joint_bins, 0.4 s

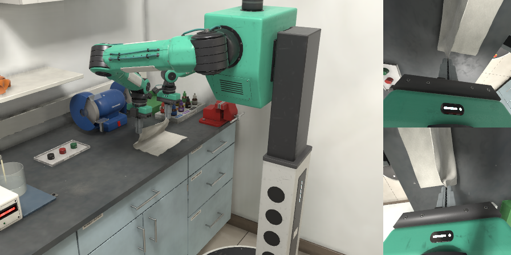R joints 62 43 -89 93 71 -69 -38, 569 -221 94, 0 9 -100, 100 0 0, 2. L joints 82 8 -118 80 84 -65 -14, 571 3 97, 1 9 -100, -100 1 -1, 2. Torso joints 801. Base. Camera -520 1298 832, 49 -78 -39, -85 -53 1

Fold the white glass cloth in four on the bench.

118 137 119 147 113 138 145 0 123 129 118 149 112 136 154 0 127 128 128 128
